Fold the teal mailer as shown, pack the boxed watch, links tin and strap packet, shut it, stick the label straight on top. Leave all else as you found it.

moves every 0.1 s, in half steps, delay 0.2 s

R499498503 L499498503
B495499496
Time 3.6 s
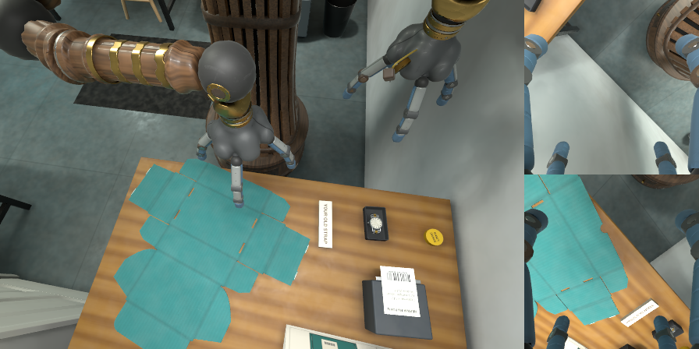C568 R487641318500600500599500487195t500390679i609500679m500609679r391500679e391578357 L578628352500600500401500513195t500610679i610500679m500390679r390500679e630597433

B484497489
B473495481
B472494481
L496494509 B482496488
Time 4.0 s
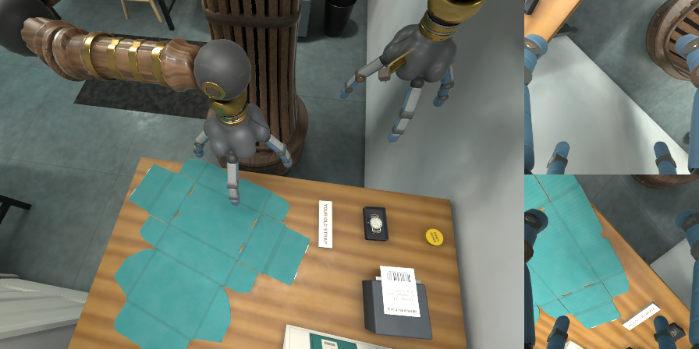C568 R484642322500600501599501485195t500390679i609500679m500609679r391500679e389578362 L575629353500600501401500515195t500610679i610500679m500390679r390500679e629597434

hold
hold
hold
hold
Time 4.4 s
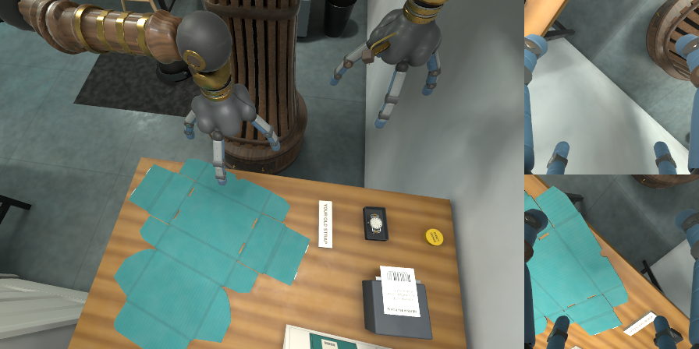C568 R479641331500600500598500482195t500390679i609500679m500609679r391500679e385578374 L571628359500600500402500518195t500610679i610500679m500390679r390500679e627597436

hold
hold
R497496506
hold
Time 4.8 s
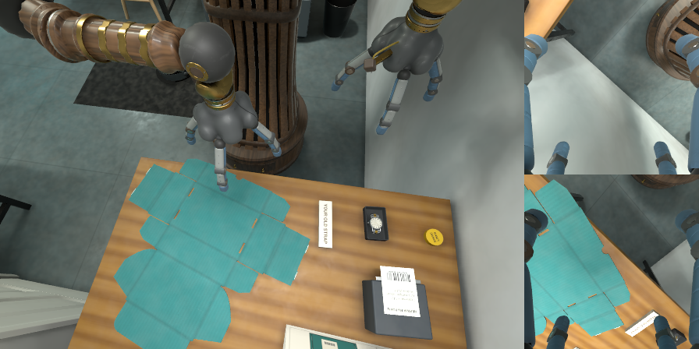C568 R479641329500600500598500482195t500390679i609500679m500609679r391500679e385578373 L571628357500600500402500518195t500610679i610500679m500390679r390500679e627597436

hold
R487510478500514500500 Lt500499500i499500500m500501500r501500500
R475520457500530500500 Lt500493500i493500500m500507500r507500500
R470524448500536500500 Lt500488500i488500500m500512500r512500500
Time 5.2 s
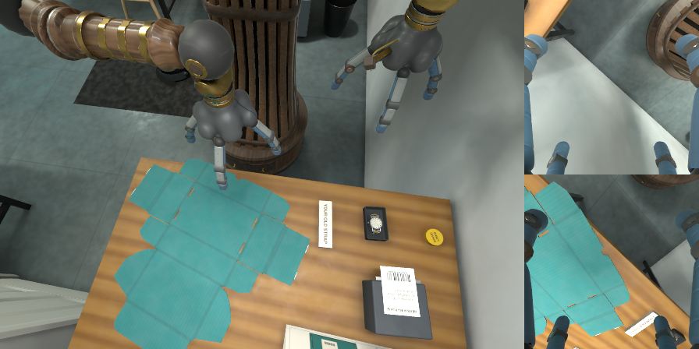C568 R479642329500600500598500481195t500390679i609500679m500609679r391500679e385578373 L571628358500600500402500518195t500610679i610500679m500390679r390500679e627597436

R471524445497538499500 Lt500489500i488500500m500512500r512500500
R471524443497538499500 Lt500492500i489500500m500511500r511500500
R471524443500538500500e513500495 Lt500495500i489500500m500511500r511500500
R471524443498538501500e515498494 Lt500495500i489500500m500511500r511500500
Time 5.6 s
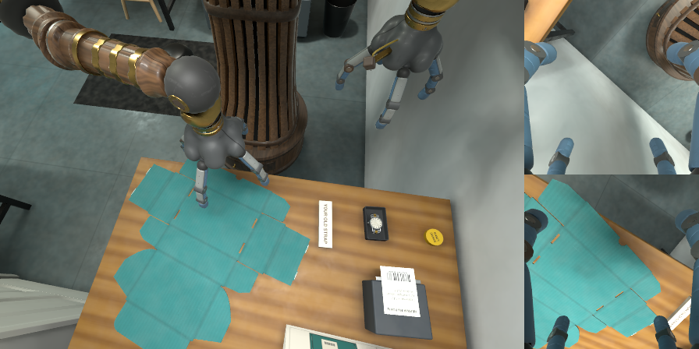C568 R473647316500600501589500454195t500390679i609500679m500609679r391500679e386581374 L571628358500600500402500518175t500597679i597500679m500403679r403500679e627597436

R470524444498538501500e516500495 Lt500494500i489500500m500511500r511500500
R471524445497536499500e520502495 Lt500493500i489500500m500511500r511500500
R471524445497536499500e522500494 Lt500492500i489500500m500511500r511500500
R471526445497538499500 Lt500491500i488500500m500511500r511500500
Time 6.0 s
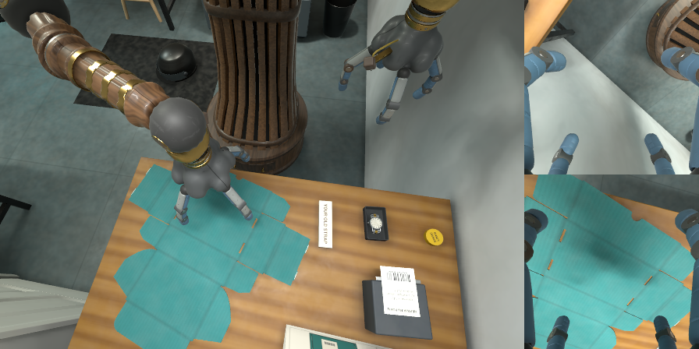C568 R467653303500600501572501431195t500390679i609500679m500609679r391500679e389581373 L571628358500600500402500518155t500590679i584500679m500416679r416500679e627597436

R470524444498538501500 Lt500491500i488500500m500512500r512500500
R470526444498536501500 Lt500491500i488500500m500512500r512500500
R472532444496536500500 Lt500491500i488500500m500512500r512500500
R477548456496530500500 Lt500491500i488500500m500512500r512500500
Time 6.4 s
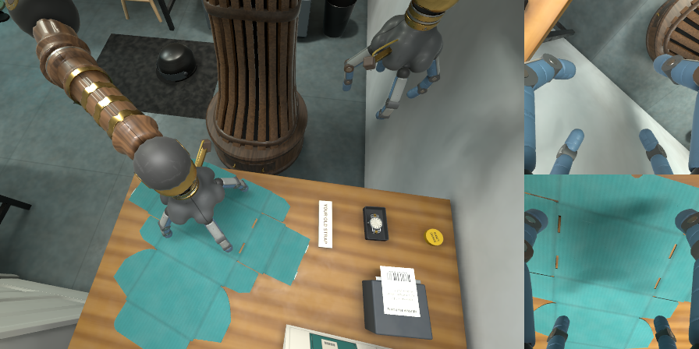C568 R460659290500600502549501413195t500390679i609500679m500609679r391500679e395581372 L571628358500600500402500518130t500579679i570500679m500429679r429500679e627597436

R483560471498520501500 Lt500490500i488500500m500512500r512500500
R492560486498510501500 Lt500488500i488500500m500512500r512500500
R496554498e526508501 Lt500488500i487500500m500513500r513500500
R499542503 Lt500488500i487500500m500513500r513500500
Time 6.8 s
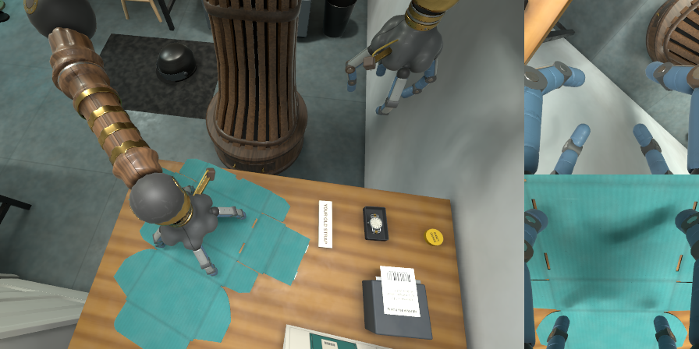C568 R456671281500600502531502405195t500390679i609500679m500609679r391500679e404581370 L571628358500600500402500518105t500568679i556500679m500444679r444500679e627597436

R499528503 Lt500487500i487500500m500513500r513500500
R500514504 Lt500487500i487500500m500513500r513500500
R499508505 Lt500487500i487500500m500513500r513500500
R500508504500500500500 Lt500487500i487500500m500513500r513500500
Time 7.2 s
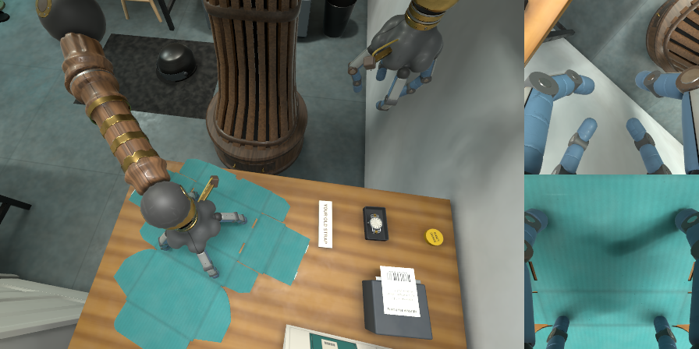C568 R456678281500600500531500405195t500390679i610500679m500610679r390500679e407583370 L571628358500600500402500518074t500552679i541500679m500459679r459500679e627597436

Lt500487499i487500499m500513499r513500499
Lt500487499i488500499m500512499r512500499
Lt500487499i494500499m500506499r506500499
L498496504t500489500i496500500m500505500r505500500
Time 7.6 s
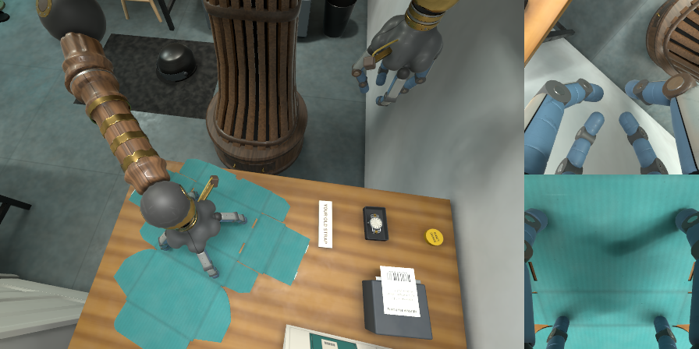C568 R456678281500600500531500405195t500390679i610500679m500610679r390500679e407583370 L571628358500600500402500518042t500535679i526500679m500474679r474500679e627597436

L497496506t500497500i498500499m500502499r502500499
Lt500496497i488500495m500512495r512500495
Lt500498500i499500500m500501500r501500500
L498498501t500497501
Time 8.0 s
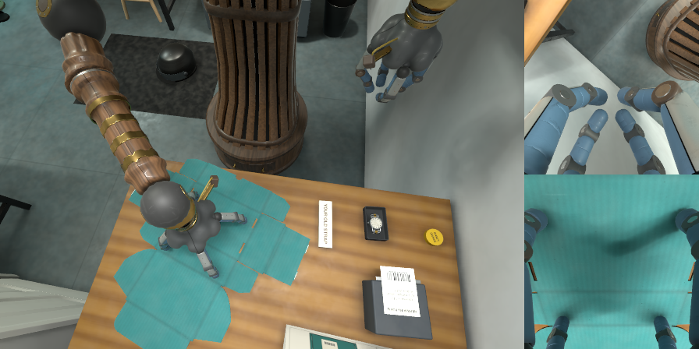C568 R456678281500600500531500405195t500390679i610500679m500610679r390500679e407583370 L571628358500600500402500518025t500525678i521500678m500480678r480500678e627597436

hold
R498508508500498500500 Lt500499499i499500499m500501499r501500499
R493508527500494500500 Lt500492495i486500493m500513493r513500493
R488506546500488500500t500501500 Lt500499501i501500501m500499501r499500501
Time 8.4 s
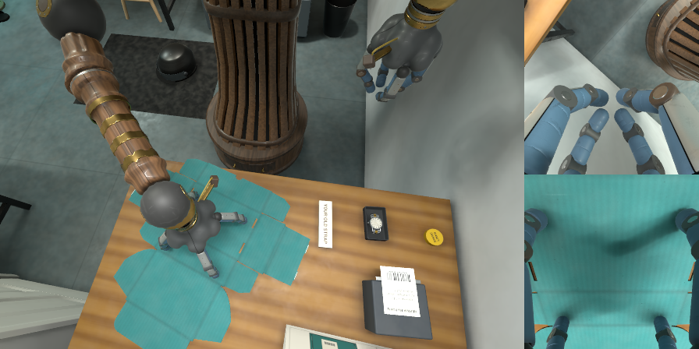C568 R456678281500600500531500405195t500390679i610500679m500610679r390500679e407583370 L571628358500600500402500518021t500522679i519500678m500481678r481500678e627597436

R486506559500484500500 Lt500500502i504500502m500496502r496500502
R489506562500484500500m501498501
R495506563500484500500r502499501e456524528
R499506563500482500500m501497502e460520528
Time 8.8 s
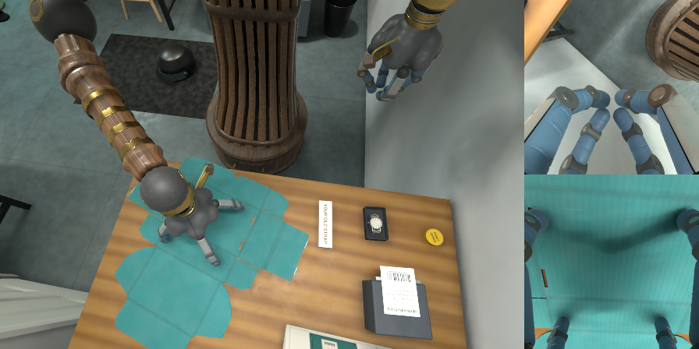C568 R454678289500600500539500408195t500391679i611501678m500612678r389501678e399587374 L571628358500600500402500518018t500520679i518500678m500482678r482500678e627597436

R502506563500482500500t500499501i498498501r502499501e466522529
R502506563500482500500m501496502e469522530
R502506563500482500500m501496501e470520529
R502506563500482500500i499498501m501496501e472520528
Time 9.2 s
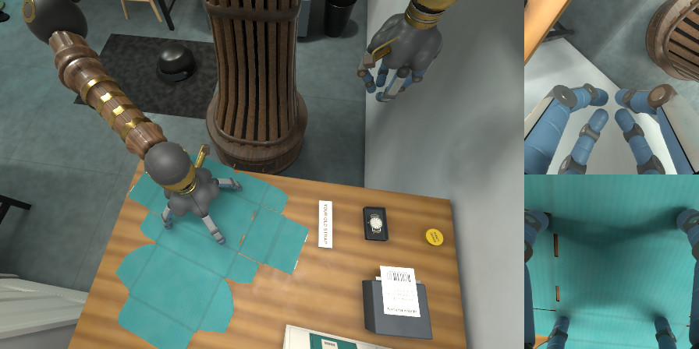C568 R454678302500600500550500413195t500391679i610501679m500611679r390500679e389592381 L571628358500600500402500518020t500520679i520500679m500480679r480500679e627597436

R503508561500482500500i499497500e474520527
R504508555500484500500t500500499e479516524
R502508536m501498500
R500506516
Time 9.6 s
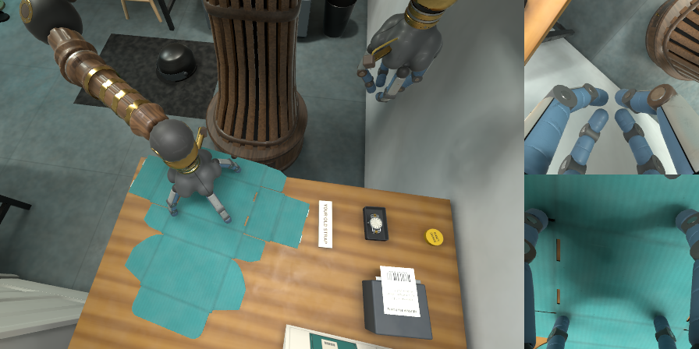C568 R455678314500600500561500420195t500390679i610500679m500609679r390500679e382596386 L571628358500600500402500518020t500520679i520500679m500480679r480500679e627597436

Ri499498501
R500506507500498500500r502499500
hold
hold
R499508505
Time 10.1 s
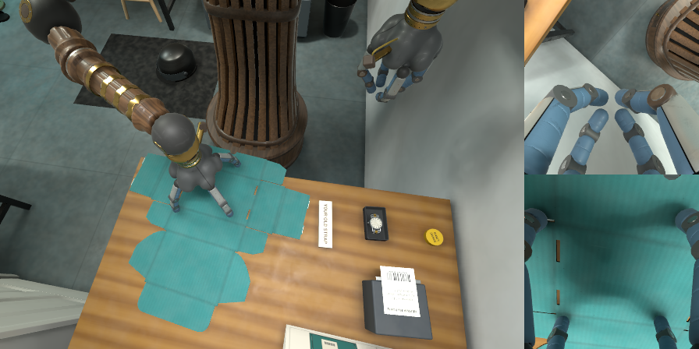C568 R455678316500600500562500422195t500390678i610500679m500609679r390500679e380597388 L571628358500600500402500518020t500520679i520500679m500480679r480500679e627597436

R498512508t500501501
R495512519500494500500m500499501
R491512533500490500500
R488512539498490501500r502499501
R488512539500490500500r503499502
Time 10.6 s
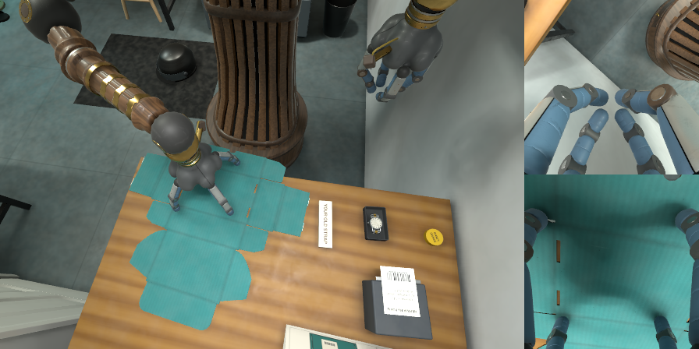C568 R455678318500600500564500423195t500390679i610500679m500610678r390500678e380597389 L571628358500600500402500518020t500520679i520500679m500480679r480500679e627597436

R490512538500488500500i499499500m500497501
R490510538500488500500
R488510539500490500500m501496502
R489512537501490497500m501495502
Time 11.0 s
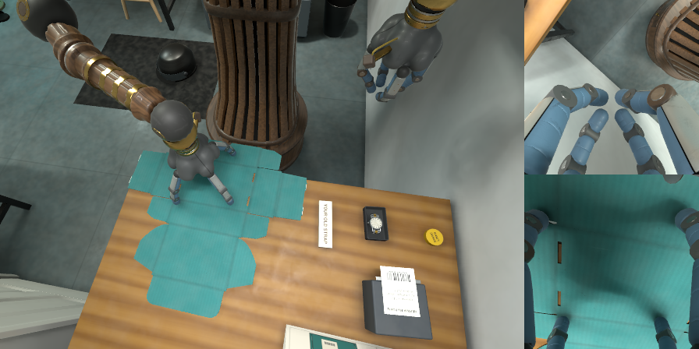C568 R453678325499600500570500429195t500391679i610499679m499611678r390500679e375599393 L571628358500600500402500518020t500520679i520500679m500480679r480500679e627597436

R492512526t500499499
hold
Rt500498499i499500500m502494502
R498510508r503498501
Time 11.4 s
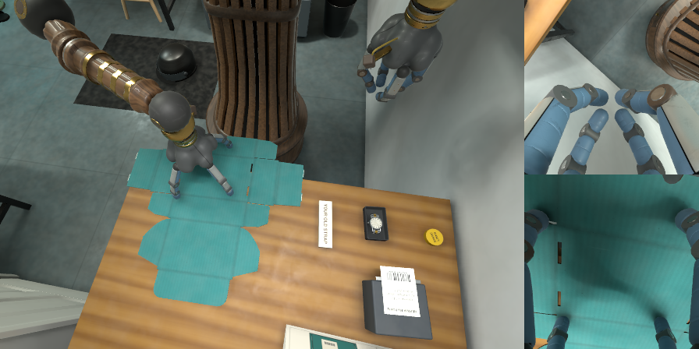C568 R451678330500600500574500433195t500391679i610499679m499612678r390501679e372600396 L571628358500600500402500518020t500520679i520500679m500480679r480500679e627597436

hold
Rm502494502r504498501e510518513
Rm503493502e521538525
Rt500500501e531548533
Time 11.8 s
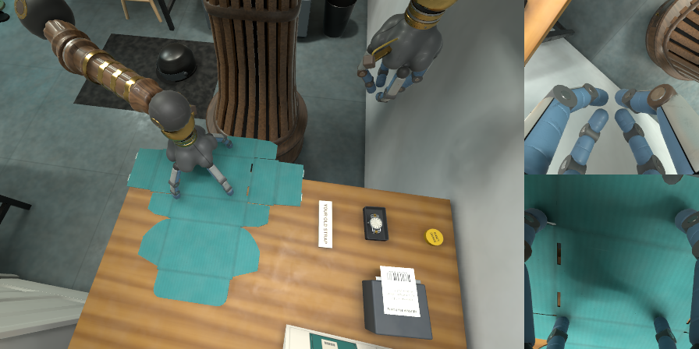C568 R451678330500600499574500433195t500389678i609499679m499611678r389501679e371600397 L571628358500600500402500518020t500520679i520500679m500480679r480500679e627597436

Rt500501501r505498502e533548534
Re535544533
Ri500501501e539542531
Rm501494503r505497502e539540531
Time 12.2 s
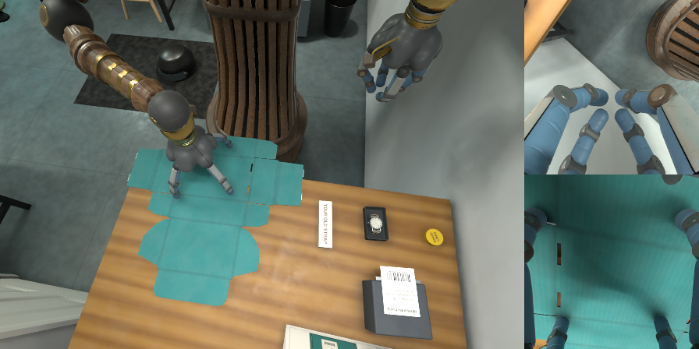C568 R451678330500600499574499433195t500389679i609499679m501610679r389501678e376609403 L571628358500600500402500518020t500520679i520500679m500480679r480500679e627597436

Rt500502501e540538530
Re542536529
Rr506497502e543534526
Rm501495502e542530524
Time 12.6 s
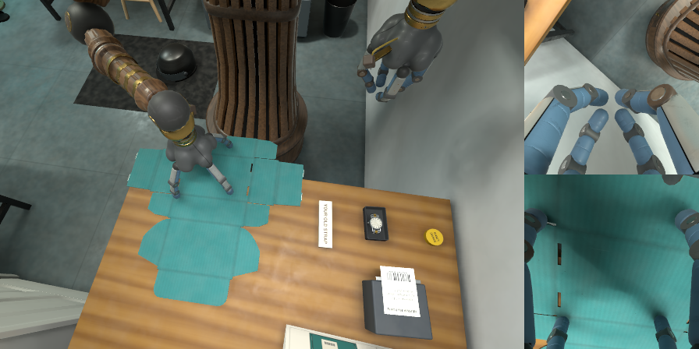C568 R451678330500600500574499433195t500389679i609500679m501610679r390500679e384617409 L571628358500600500402500518020t500520679i520500679m500480679r480500679e627597436

Rt500502500e542526524
Re544524523
Ri500500499m500495501e543522522
Re541520518
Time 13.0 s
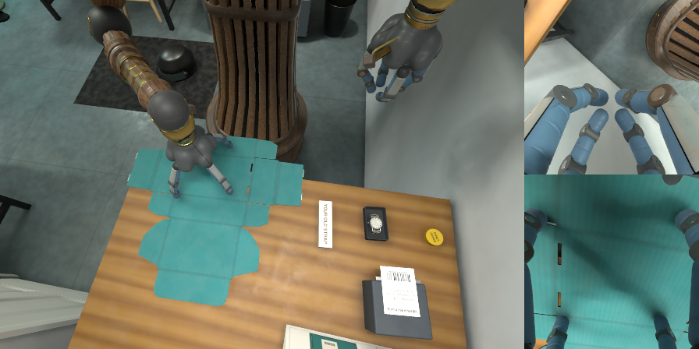C568 R451678330500600499574499433195t500390679i609500679m501610679r390500679e392623415 L571628358500600500402500518020t500520679i520500679m500480679r480500679e627597436

Rt500503501e538518517
Ri501500500e537516516
Re536512514
Re535510512
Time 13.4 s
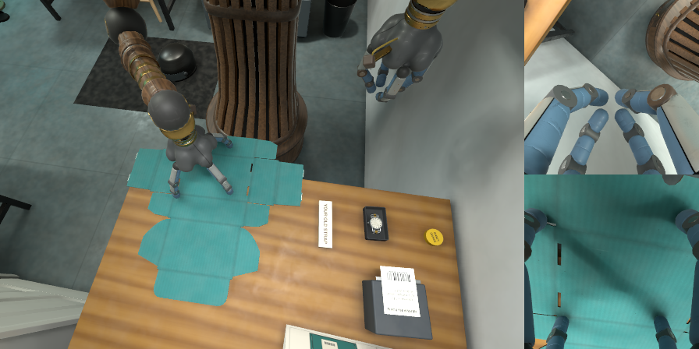C568 R451678330500600499574499433195t500390678i609500678m500610679r390500679e400628420 L571628358500600500402500518020t500520679i520500679m500480679r480500679e627597436

Rm500495502r506499502e532510511
Rr506499503e531510510
Rt500503502e531508510
Re529506511
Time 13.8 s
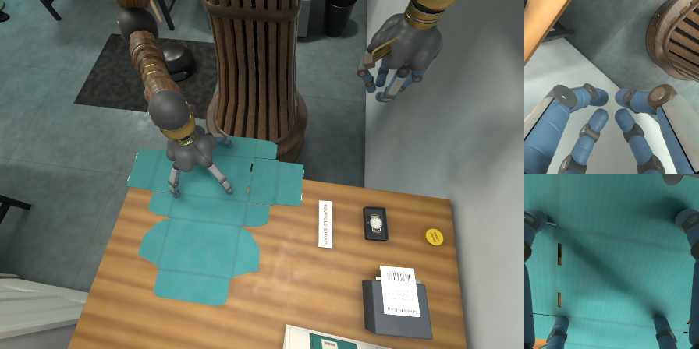C568 R451678330500600499574499433195t500390678i610500679m500610679r390500679e408630423 L571628358500600500402500518020t500520679i520500679m500480679r480500679e627597436

Re527506507
Rt500503501e526506508
Ri500499500e526504508
R498512504502500499500t500506500i495500500m500493501r507500500
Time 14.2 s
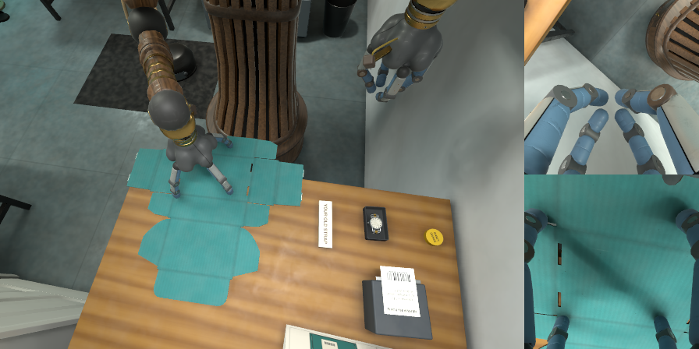C568 R451678330500600499574500433195t500390679i610500679m500610679r390500679e414632425 L571628358500600500402500518020t500520679i520500679m500480679r480500679e627597436

R497512502502502499500t500511500i489500500m500489500r511500500
R496510498502504499500t500513500i487500500m500487500r512500499
R497510495t500513501i486500501m499485501r514500501
R496500500500502500500t500508501i485500501m499484501r515500501
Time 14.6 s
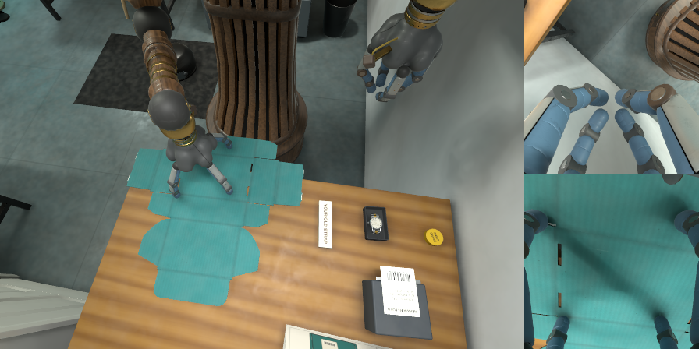C568 R451678330500600499573499432195t500393678i606500678m501607677r393500678e417632426 L571628358500600500402500518020t500520679i520500679m500480679r480500679e627597436

R494474510497502499500t500500502i484500501m499483502r517500502
R492452530490498499500i485500501m499485501r515500501
R488444563481494499500i487500500m500486500r513500500
R486448587472494500500i487500500m500487500r512500500
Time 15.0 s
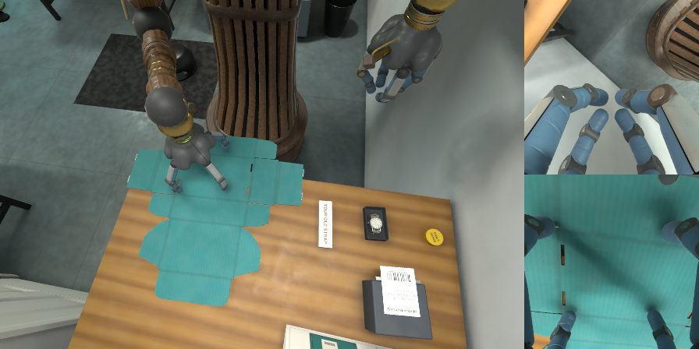C568 R451675330500600497572498431173t500397679i590500679m500590678r409500679e417632426 L571628358500600500402500518020t500520679i520500679m500480679r480500679e627597436

R484450592469494499500i487500500m500487500r512500500
R487454589471492498500i487500500m500487500r513500500
R488462583471494498500i487500500m500488500r512500500
R490470578471496498500i488500500m500488500r512500500e525498643
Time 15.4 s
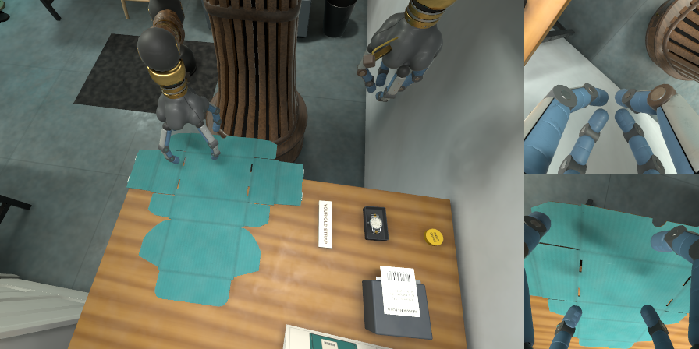C568 R448663347503597477575483437161t500394679i575500679m500574679r424500679e421639451 L571628359500600500402500518020t500520679i520500679m500480679r480500679e627597436

R496486572472496500500i488500500m500488500r512500500e504490643
R500502572469496499500i488500500m500488500r512500500e491478656
R506520566469498499500i488500500m500488500r512500500e477466656
R514536556468500497500i488500500m500488500r512500500e460458643
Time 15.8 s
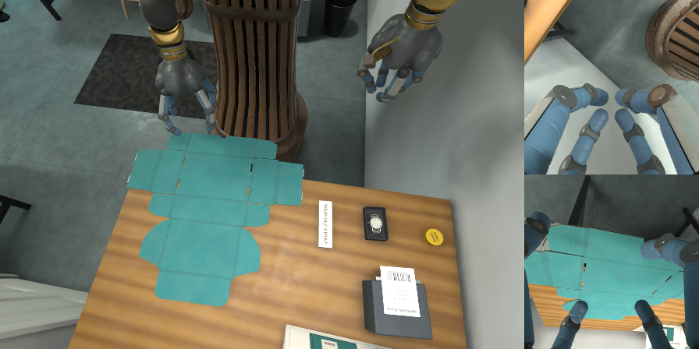C568 R447659362506590457577469445147t500394679i560500679m500560679r438500679e427639482 L571628358500600500402500518020t500520679i520500679m500480679r480500679e627597436

R520546551468500497500i488500500m500489500r512500500e453450631
R523550547468500497500t500502500i494500500m500494500r507500500e464446618
R520542542475500496500t500525501i490500497m500490497r510500497
R512524525486500496500t500514500i499500500m500499500r501500500
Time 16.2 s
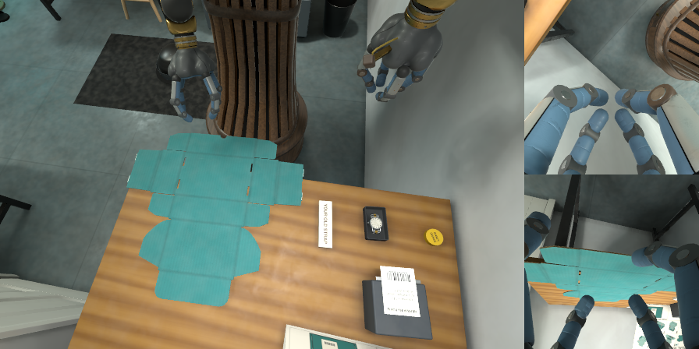C568 R451666373507578438577456454133t500394679i546500679m500546679r452500679e420630513 L571628358500600500402500518020t500520679i520500679m500480679r480500679e627597436

Rt500514500i498500501m500498501r503500501
Rt500509499
Rt500514500
Rt500516499
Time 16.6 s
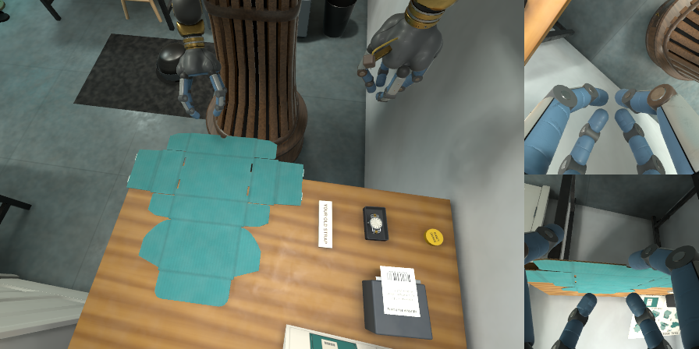C568 R453670377509572431576451458111t500412679i543500679m500543679r456500679e417624525 L571628358500600500402500518020t500520679i520500679m500480679r480500679e627597436

Rt500513500
R498498504t500511500
Rt500512500
R498500504t500512500
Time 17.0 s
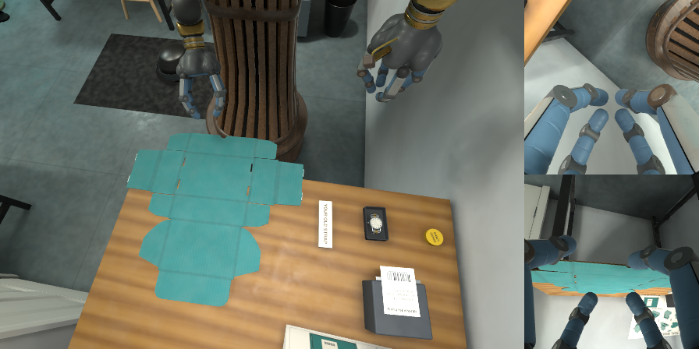C568 R453670377509572431576451458092t500430679i542500679m500542679r458500679e417624525 L571628358500600500402500518020t500520679i520500679m500480679r480500679e627597435

Rt500512500
Rt500512500
Rt500513500
Rt500504499i496500498m500495498r505500498
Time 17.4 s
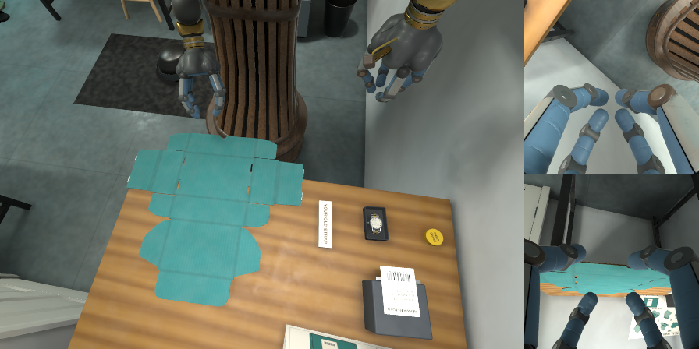C568 R453670377509572431576451458078t500445679i542500679m500542679r458500679e417624525 L571628358500600500402500518020t500520679i520500679m500480679r480500679e627597436

Rt500511496i482500493m500481493r519500493
Rt500504500i501500500m500501500r499500500 L497502502500502500500
Rt500506499i495500499m500496499r504500499 L495506503499502503500
Rt500500502i510500503m500510503r489500503 L493510504500504504500
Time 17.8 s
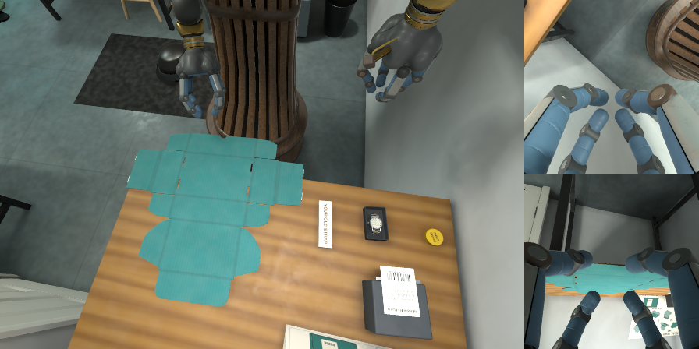C568 R453670377509572431576451458056t500457677i533500676m500532676r468500676e417624525 L571628358500600500402500518020t500520679i520500679m500480679r480500679e627597436

Ri506500502m500506502 L491512508500506504500
Rt500499501 L488514507499506505500e488516519
L487518505500506507500e484522521
L485520506500508507500e483524522
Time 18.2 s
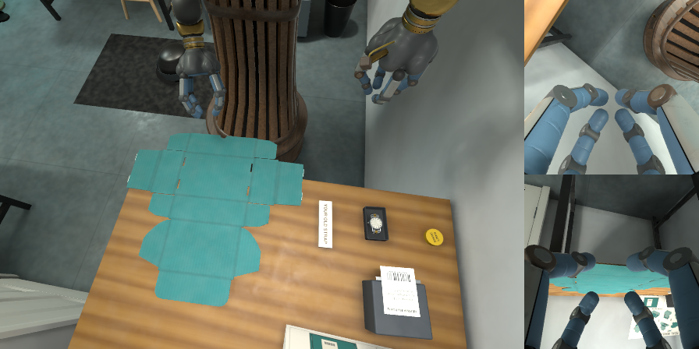C568 R453670377509572431576451458062t500459679i540500678m500540678r459500678e417624525 L569631359497600500402497521020t500520679i520500679m500480679r480500679e627598437

L483524507498510508500e482524524
L479526508497510511500e479526528
L478526506497512511500e475526528
L475528505495512512500e470528529
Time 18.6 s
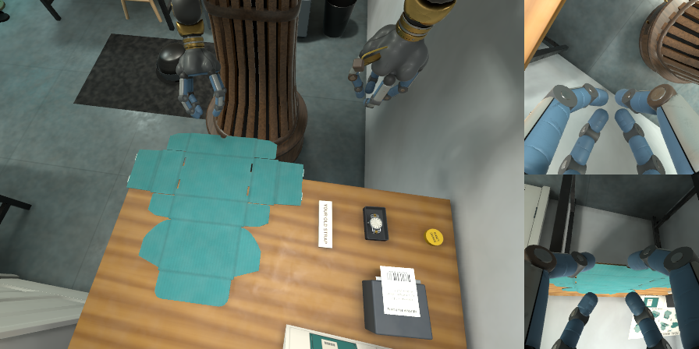C568 R453670377509572431576451458063t500458679i542500679m500541679r458500678e417624525 L566636360490600500404491528020t500520679i520500679m500480679r480500679e623603442

L471530503494512513500e467532531
L466530501494514513500e463534528
L465528499491516512500e460532528
L461528497489516513500e457534530
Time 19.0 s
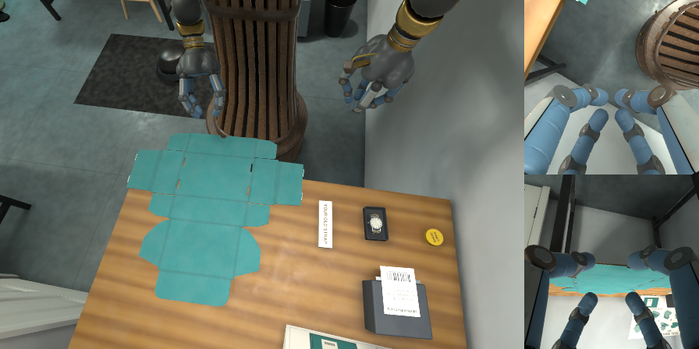C568 R453670377509572431576451458063t500458679i542500679m500541679r458500678e417624525 L560643360481598498409483537020t500520679i520500679m500480679r480500679e616609448

L458528495487516514500e454536529
L456526491486518515500e451536526
L454524488483518514500e445536525
L451520482482518513500e441536522
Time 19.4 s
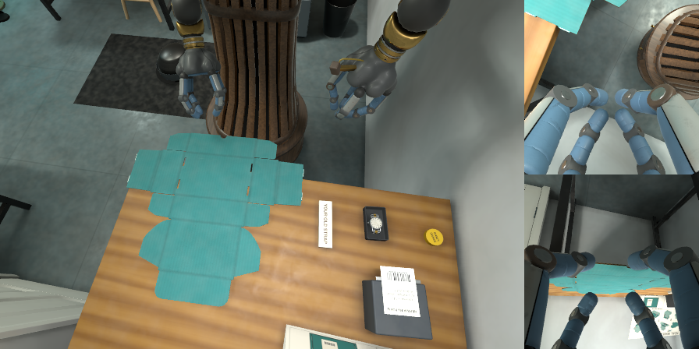C568 R453670377509572431576451458063t500458679i542500679m500541679r458500678e417624525 L551649358470595493416478550020t500520679i520500679m500480679r480500679e607617454

L448516477479518512500e438534517
L446512471477520511500e435534515
L445508465472520512500e433534511
L445502460471518510500e430532506
